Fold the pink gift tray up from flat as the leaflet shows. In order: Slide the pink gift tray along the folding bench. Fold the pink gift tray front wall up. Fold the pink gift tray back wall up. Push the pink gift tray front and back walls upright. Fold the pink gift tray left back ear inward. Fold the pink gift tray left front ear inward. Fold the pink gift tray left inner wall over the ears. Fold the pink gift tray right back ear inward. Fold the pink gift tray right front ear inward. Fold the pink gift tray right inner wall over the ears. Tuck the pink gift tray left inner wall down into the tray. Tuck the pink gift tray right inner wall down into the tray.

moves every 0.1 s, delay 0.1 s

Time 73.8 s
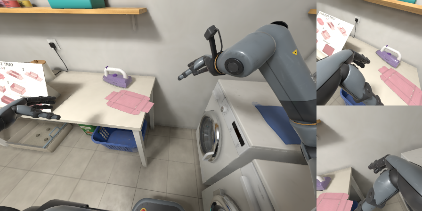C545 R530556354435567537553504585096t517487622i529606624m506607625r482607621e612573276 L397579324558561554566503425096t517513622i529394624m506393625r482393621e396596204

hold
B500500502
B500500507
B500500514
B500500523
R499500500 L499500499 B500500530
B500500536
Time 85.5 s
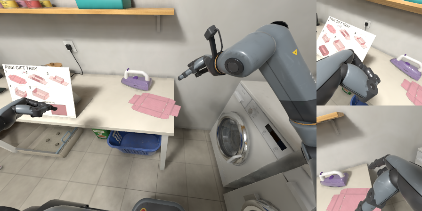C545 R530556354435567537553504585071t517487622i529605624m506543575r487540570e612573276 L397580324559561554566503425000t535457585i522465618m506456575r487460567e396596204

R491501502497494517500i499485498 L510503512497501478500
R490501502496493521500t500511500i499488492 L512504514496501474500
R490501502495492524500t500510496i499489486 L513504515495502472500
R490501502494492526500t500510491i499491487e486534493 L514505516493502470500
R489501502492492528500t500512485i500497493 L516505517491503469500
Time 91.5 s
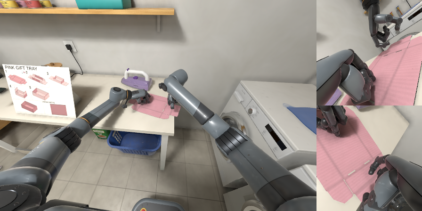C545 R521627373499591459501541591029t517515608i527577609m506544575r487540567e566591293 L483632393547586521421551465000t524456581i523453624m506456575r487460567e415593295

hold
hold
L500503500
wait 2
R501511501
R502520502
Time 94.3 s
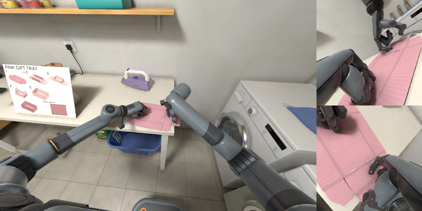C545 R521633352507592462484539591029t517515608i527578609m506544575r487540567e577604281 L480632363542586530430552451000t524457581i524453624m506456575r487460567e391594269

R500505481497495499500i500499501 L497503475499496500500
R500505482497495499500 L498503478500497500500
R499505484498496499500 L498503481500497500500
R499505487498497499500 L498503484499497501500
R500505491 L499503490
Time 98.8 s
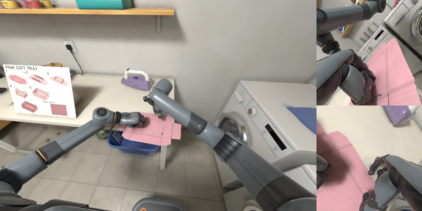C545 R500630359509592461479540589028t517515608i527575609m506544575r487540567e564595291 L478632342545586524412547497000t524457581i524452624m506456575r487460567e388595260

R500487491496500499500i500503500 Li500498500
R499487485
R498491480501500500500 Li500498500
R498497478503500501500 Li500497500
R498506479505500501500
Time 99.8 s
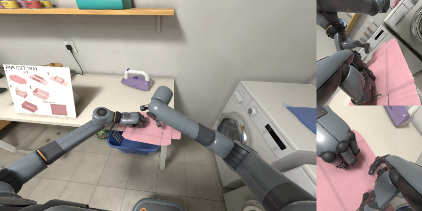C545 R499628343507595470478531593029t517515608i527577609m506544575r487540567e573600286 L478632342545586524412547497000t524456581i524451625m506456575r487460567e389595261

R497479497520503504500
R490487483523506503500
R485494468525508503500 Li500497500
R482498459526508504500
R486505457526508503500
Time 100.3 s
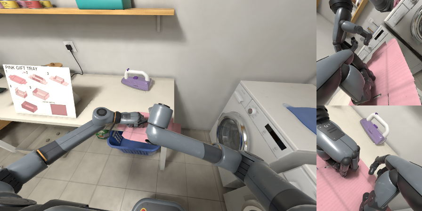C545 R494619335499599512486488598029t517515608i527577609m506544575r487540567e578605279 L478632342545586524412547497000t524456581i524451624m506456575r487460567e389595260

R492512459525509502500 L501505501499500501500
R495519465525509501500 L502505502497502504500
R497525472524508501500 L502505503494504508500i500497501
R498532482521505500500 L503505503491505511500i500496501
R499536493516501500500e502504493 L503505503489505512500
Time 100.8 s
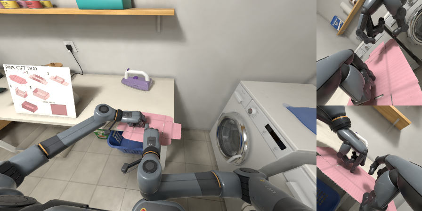C545 R491627318501583555502445583029t517515608i527577609m506544575r487540567e579614268 L479632342540590517409540498000t524456581i524451624m506456575r487460567e389592265

R501530506508500500500e503500500 L503506503488506513500i500497500
R503518516 L502506503489506513500i500496501
R503507521500500500500 L501506502490505512500
R503499520 L501506501492504510500
R501489512 L500506500495503506500i500496501
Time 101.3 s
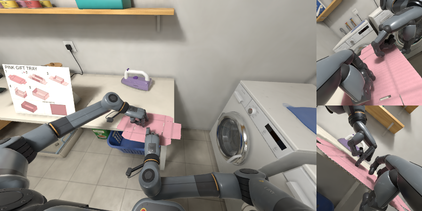C545 R491637324501576564502435576029t517515608i527577609m506544575r487540567e580614267 L479632343520598496402520501000t524456581i524451624m506456575r487460567e392584280

R500481505
R500477505e501494507
R501475509e501492510
R502478516 Li500496501
R502483521
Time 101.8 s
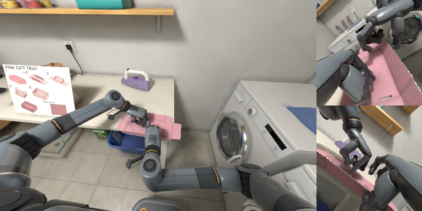C545 R492626328501576564502436576030t517514609i527577609m506544575r487540567e581611271 L479632343518598493402518502000t524456581i524451624m506456575r487460567e394583283

R503491524t500502499 Li500496501
R503499524
R503504518t500502499
R502503511498500500500
R500492502492500503500e500497503
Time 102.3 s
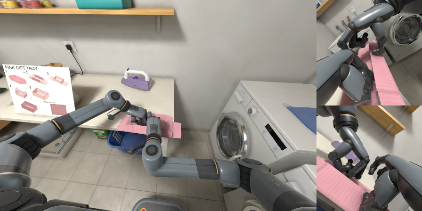C545 R493624339501577564502436577028t518516608i527577609m506544575r487540567e581609274 L479632343518598493402518502000t524456581i524450625m506456575r487460567e394583283

R498480494485499508500e500499502
R500480493484499514500e504503495
R502486496487499520500e508506487
R505490499489500522500t500499500e512507483
R507492500489500523500e514507481
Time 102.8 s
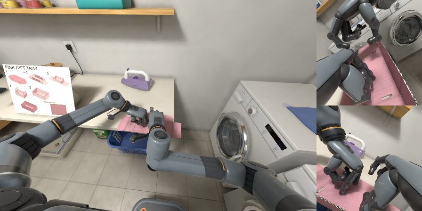C545 R493616336480588544513458590028t517516607i527577609m506544575r487540567e583609272 L479632343518598493402518502000t524456581i524450625m506456575r487460567e394583283

R510494500489500523500e517506478
R512496500490500521500
R508497500494500513500
R503499500498500505500
hold
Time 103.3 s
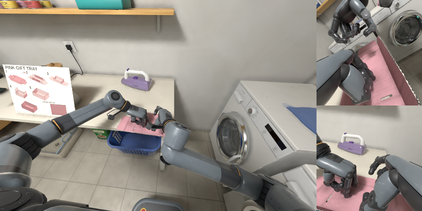C545 R496613336451582530524479595028t517516608i527577609m506544575r487540567e590612262 L479632343518598493402518502000t524456581i524451624m506456575r487460567e393583283

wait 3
R500501501
hold
R500501501
hold
hold
R501501512496494491500 L498506497504499496500
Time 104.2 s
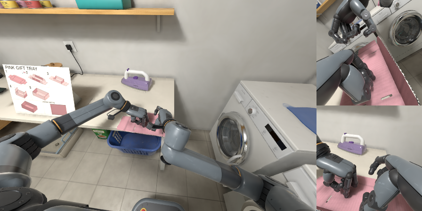C545 R496614336451582530524479595028t517516608i527577609m506544575r487540567e590612262 L479632343518598493402518502000t524456581i524450625m506456575r487460567e394583283

R503501524491489483500 L497506496509496490500
R504502529489487480500 L496507496512495486500
R504505528489486480500 L496507496514494485500
R505508527490486480500e493469535 L497507497513494486500
R506510528490487481500 L498507498511495489500
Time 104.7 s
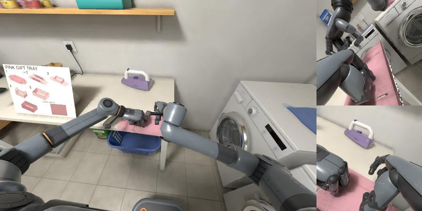C545 R498616346473596510501490599028t517516608i527577609m506544575r487540567e589602277 L479632342536593511407536500000t524456581i524450625m506456575r487460567e389589270

R506512529490488482500 L498506499507497494500
R504515529491490485500
R505522529494494491500
R505528527496498497500
R504528518497500500500
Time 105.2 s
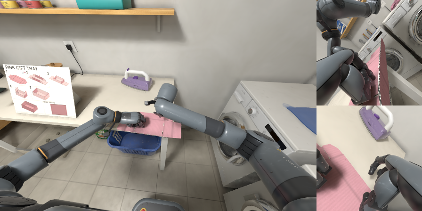C545 R502624360502600491481509598028t517516608i527577609m506544575r487540567e581589291 L478632342545586523412547500000t524456581i524450625m506456575r487460567e389594262

R502524508
R500520501 Li500497500
R500516499
R499510494
R498504489
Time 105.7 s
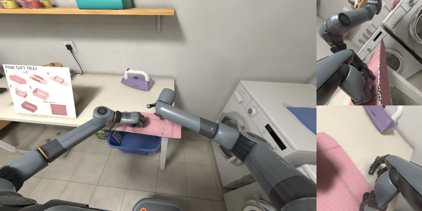C545 R503636365502599488481512597028t517516608i527577609m506544575r487540567e578592290 L478632342545586523412547500000t524456581i524450625m506456575r487460567e389594262

R497502488
R497502491499500499500e502500500
R497502495i500501501e501498501
Ri500500501
Li500497500
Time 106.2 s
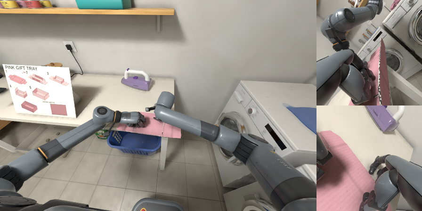C545 R502636361502599489481512598029t517516608i527578608m506544575r487540567e579593289 L478632342545586523412547500000t524456581i524450625m506456575r487460567e388594262

Ri500499501
hold
R498502498498500500500
R498500498496500499500i500498501
R498499498495499499500
R498497499494499499500
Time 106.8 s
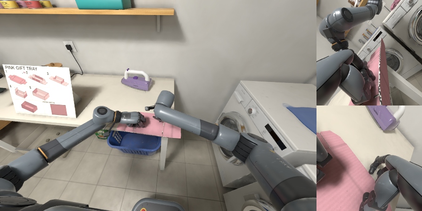C545 R502636360503599485482515597030t517516608i527579609m506544575r487540567e579592290 L478632342545586523412547500000t524456581i524451624m506456575r487460567e388594262

R498496499492499499500
R498494499491499499500i500496499
R497493499490500498500i500495499
R497492498489500498500
R497495498493499499500i500494498
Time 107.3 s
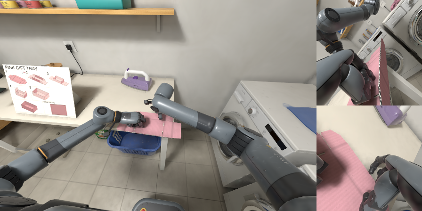C545 R502633360506595470483530594030t517516608i527580610m506544575r487540567e575589293 L478632342545586523412547500000t524456581i524451625m506456575r487460567e388594262

R497498498
Ri500493498
hold
hold
Ri500493498
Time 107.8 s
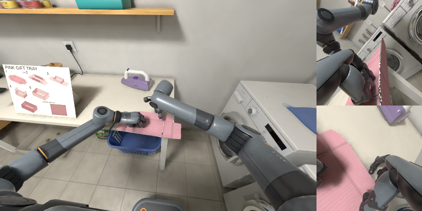C545 R502632360506594467483534593029t517516608i527579609m506544575r487540567e572587294 L478632342545586522412547500000t524456581i524450625m506456575r487460567e388594262

R498498498498499500500
R498496497495499500500
R498493496493499499500
R497493495493499499500
R496492495494499500500
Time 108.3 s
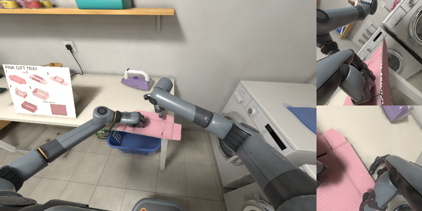C545 R502630359508591460484541590028t517516608i527577609m506544575r487540567e571586296 L478632342546586522412547500000t524456581i524450625m506456575r487460567e388594262

R496491494495499500500
R496491490
R496490486i500497500
R496491482500499500500
R496495478502499500500i500499501
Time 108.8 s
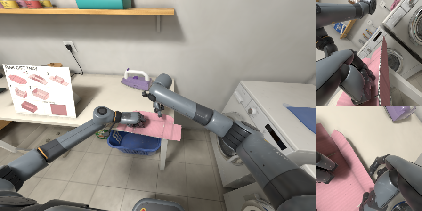C545 R501625354508589456483545588027t517516608i527574608m506544575r487540567e570584296 L478632342545586523412547500000t524456581i524450625m506456575r487460567e389594262

R496501477504499501500i500500501
R497508479506500501500
R498513482507500501500i500501500 Li500498500
R499513487506500501500e512508491
R499504494507500502500i500502500
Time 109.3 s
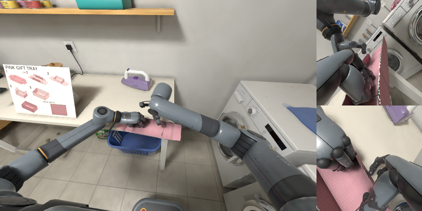C545 R499627343507594466482535592027t517516608i527575609m506544575r487540567e577590292 L478632342545586523412547500000t524456581i524450625m506456575r487460567e389594262

R501487503513500502500i500502501
R501477505516502505500i500502501
R501478502515508511500
R500483497514513517500 Li500499500
R500487494514515519500
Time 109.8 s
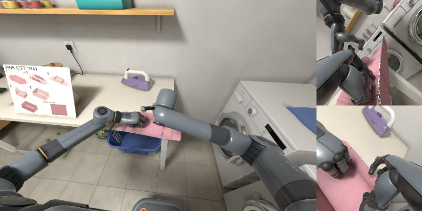C545 R499620344493599490487509599029t517516608i527578609m506544575r487540567e584592287 L478632342546586523412547500000t524456581i524450625m506456575r487460567e389594262

R500489491514515519500 L501505502498502503500
R498492487514515519500 L502505502494504508500
R498495483513516519500 L502504503490506513500
R498499479513516519500e505526464 L503505504487507516500
R498501480511513515500e503521469 L503505503486508517500i500498500
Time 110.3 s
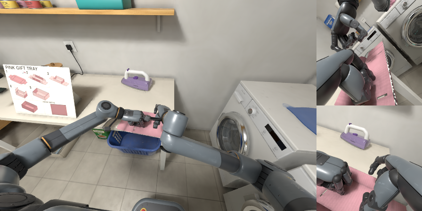C545 R497614338460589521517485597029t517516608i527578609m506544575r487540567e591605272 L479632342536593510407536502000t524456581i524451624m506456575r487460567e389590269

R498501489506506508500 L502506502487507516500
L501506502490505512500
hold
L498506499499501503500i500497500
hold
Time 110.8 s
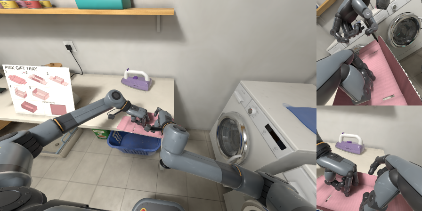C545 R496614334453582532527479594029t517516608i527578609m506544575r487540567e591611263 L479632343518598492402518506000t524456581i524451624m506456575r487460567e394583284

hold
Rt500499501i500500501
Rt500496507i500506508m500501510r500499504
Rt499487514i501516514m500509529r501499521
Rt499477514i502521513m500535546r499523547
Rt500477508i502520506m500555539r496557550
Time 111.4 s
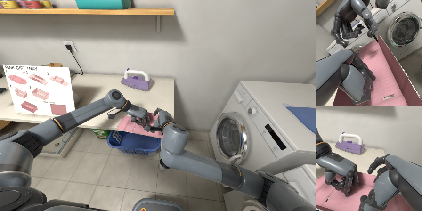C545 R496614334453582532527479594044t517508618i528590621m506546594r487538579e591611263 L479632343517598492402518506000t524456581i524450625m506456575r487460567e394583284

Rm500550521r495560533
Rt501493498i501505499m500527504r496542509
Rm500515499r498520498
Rr499510498
Rt500499500i500501500
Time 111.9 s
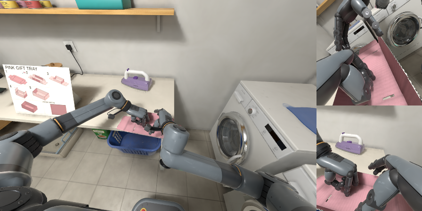C545 R496614334453582532527479594096t517488622i529605624m506603625r482602622e591611263 L479632343517598492402518506000t524456581i524450625m506456575r487460567e394583284

Rt500502501i501505498m500496500r500496500
Rt499492497i501509496m500486501r501486502
Rt498485493i501507497m500486501r501486502
Ri501507497m500486500r501486501
Ri501506496m500486499r501490500
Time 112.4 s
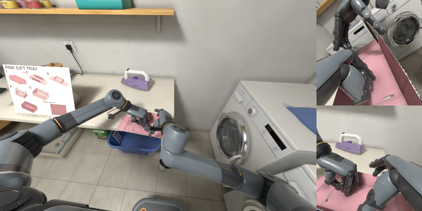C545 R496614334453582532527479594096t516478618i530613621m506593625r483593623e591611263 L479632343517598492402518506000t524456581i524450625m506456575r487460567e394583284

Ri501507496r501493499
Rr500495499
Rr500496499
Ri501505497r500497499
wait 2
R494511500500503500500
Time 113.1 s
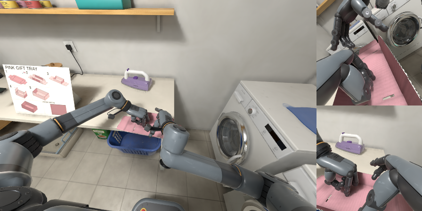C545 R496614334453582532527479594096t515472615i530619618m506581624r484581621e591611263 L479632343517598492402518506000t524456581i524450625m506456575r487460567e394583284

R488522501500505500500
R490525504498503501500
R497522509497500501500
R502514516496498501500e503496505 Li500498500
R503506521495497501500e504492511
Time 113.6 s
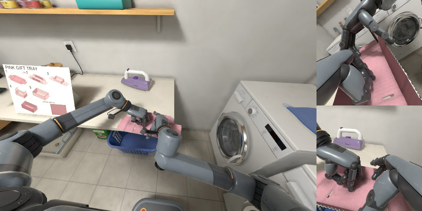C545 R493623335454583532531482593096t515472615i531619617m506581624r484581621e587614262 L480632343517598492402518506000t524456581i524450625m506456575r487460567e395583284

R501503518493495501500
R499505512491494502500t500502501
R497506507489493502500
R495507504488493502500t500503502
R495506500494496501500t500504502
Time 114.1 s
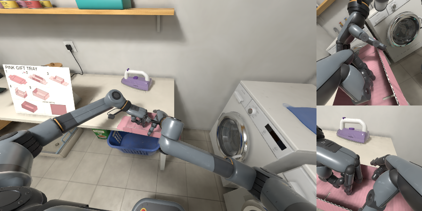C545 R492626342449585514522497598096t516471614i531620617m506581624r484581621e588610268 L479632343517598493402518506000t524456581i524450625m506456575r487460567e394583284

R497505497501501500500t500504502i500503498
R497505494505503499500i501505496
R496506493505503499500i501505496
R496505492504502499500i501505496
R497504492i501505496
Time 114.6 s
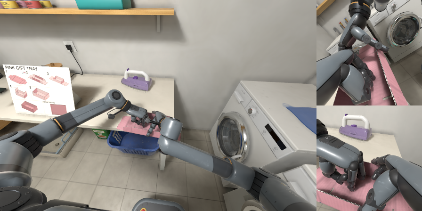C545 R491628341449585514522497598096t516475616i531625614m506581624r484581621e587611267 L479632343517598493402518506000t524456581i524450625m506456575r487460567e394583284

R499505495499500500500t500502501
R500507498497499501500 L498504499
R500506500497499501500 L497490499
Ri500498502 L497475500
L496468502500500499500i500499500
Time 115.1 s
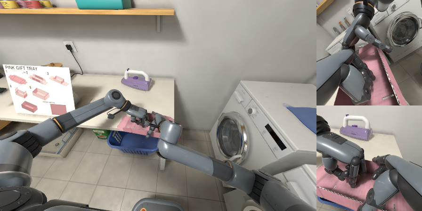C545 R490629339448584514521497598096t516476617i532630610m506581624r484581621e588612265 L479631342516598492402517506000t524456581i524451624m506456575r487460567e394582284

R500505499498500500500r500502501 L494471502500498498500i500501500
L489477502501494494500
Rr500503501 L483482504503491490500i500501500
Ri500498501r500503501 L475486506504489488500e483503470
R500506499 L469488508503488487500
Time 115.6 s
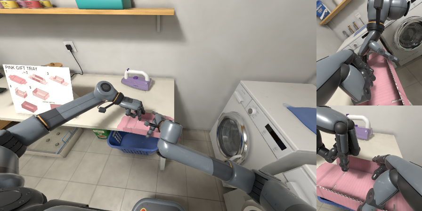C545 R490629339448585514521497598096t516476617i532630610m506581624r484581621e587612266 L474616343525597496403525499000t524456581i524451624m506456575r487460567e388577279

L463490511503488487500
L457492513503488488500
Rt500502501i500499500r500499500 L452496514503489488500
Ri500501499 L452499514503489489500
L469500509502493493500
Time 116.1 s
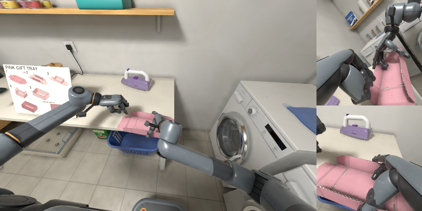C545 R490629338448585514521497598096t516476617i532629610m506581624r484582621e588612266 L454610350546588510414547481000t524456581i524452624m506456575r487460567e381579263

Ri500501499r500499500 L489501504
Rt500502501i500501498
Ri500501498 L501501501500500500500
hold
hold
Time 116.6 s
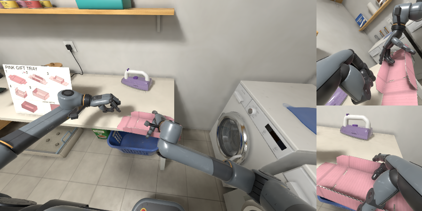C545 R490629338448585513521497598096t517477617i532631607m506581624r484581620e588612266 L447610352551585515418553477000t524456581i524452624m506456575r487460567e381580259

hold
hold
Ri499495504r500500501
hold
Ri499495504r500500502
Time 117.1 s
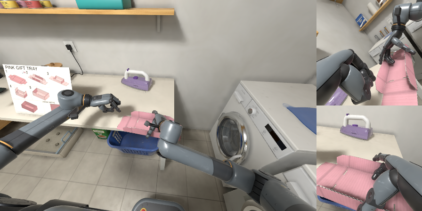C545 R490629338448585513521497598096t517478618i532630608m506581624r484581621e588612266 L447610352551585515418553477000t524456581i524452624m506456575r487460567e381580259

Ri499495504
Ri499495504
Ri499495504
Ri499495504r500501500
hold
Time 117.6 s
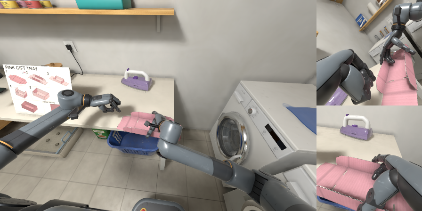C545 R490629339449585514521497598096t517478618i531626611m506581624r484581622e588612266 L447610352551585515418553477000t524456581i524452624m506456575r487460567e381580259

hold
hold
hold
hold
hold
Lt499499505i500495502m500500502
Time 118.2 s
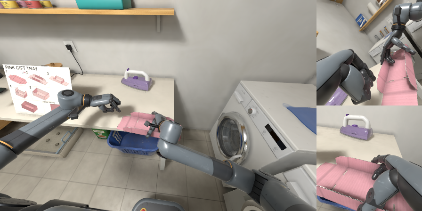C545 R490629339448585514521497598096t517478618i531624613m506581624r484581621e588612266 L447610352551585515418553477000t524456581i524452624m506456575r487460567e381580259

Lt498505523i502479505m500497517r500501509
Lt495526540i504459503m500477539r500493534
Lt494549537i505451499m500455544r498467552
Lt495551520i503464497m500446532r496441544
Lt498533503m500458512r495445522
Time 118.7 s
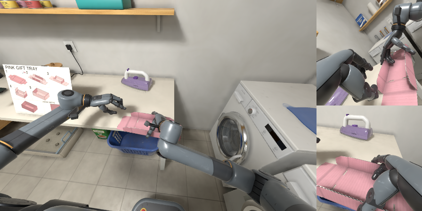C545 R490629339448585514521497598096t517478618i531624613m506581624r484581621e588612266 L447610352551585515418553477052t518488624i527410628m506428619r486445611e381580259

Lt499516497i501489497m500477501
Lm500489499r499485498
Lr499491498
hold
hold
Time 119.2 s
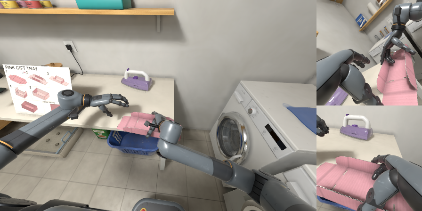C545 R490629339448585514521497598096t517478618i531624613m506581624r484581621e588612266 L447610352551585515418553477096t517513622i529394623m506393625r482395621e381580259

Lr500499500
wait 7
L501501502500500499500t500497501i500502501r500501500
L506501510501499496500t500488502i499510501m500506500r501506500
L511502518502497492500t500483502i499512501m500512500r501512500
L514503521503497489500t500485501i499511500m500512500r501512500
L514504519504497489500t500489500i499510500m500512500r501512500
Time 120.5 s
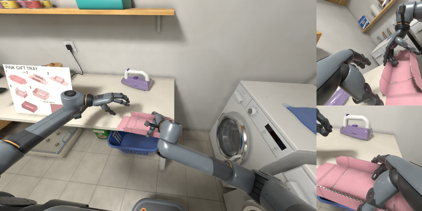C545 R490629339448585514521497598096t517478618i531624613m506581624r484581621e588612266 L449610356556581517422559477085t517503624i528403625m506399625r483399621e383584261

L514504517504497490500t500497500i499510500m500512500r501512500
L515504516503497490500t500495500i499505500m500510500r500505500
L517505515502497492500i500504500m500505500r500505500
L520507514502497496500m500499500r500503500
L522507514501497499500t501487499i499508500m500502500
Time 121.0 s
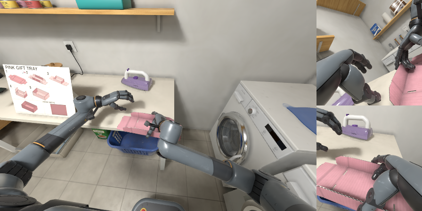C545 R490629339448585514521497598096t517478618i531624613m506581624r484581621e588612266 L458612365569568525436573477060t517491624i527415625m506415625r484413621e392596266

L522508513500496500500t500501500i500501500m500501500
L518510509500497500500t500491499i500506499m500506499
L511513505500498500500t500506500i500497500m500501500
L505518500t500504500
L502521495
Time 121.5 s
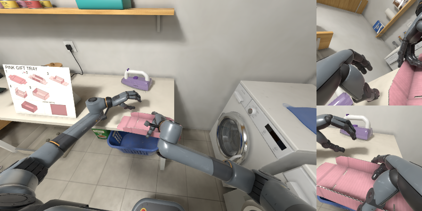C545 R490629339448585514521497598096t517478618i531624613m506581624r484581621e588612266 L467617371569567528438574474048t517484624i527420624m506418624r484416621e397600270

L499515486500503500500
L498505477500507500500e496503487
L502500471500510500500e494500488
Ri500498501 L509501470500512500500
Rt500502501i500498502r500500499 L517501476500513500500
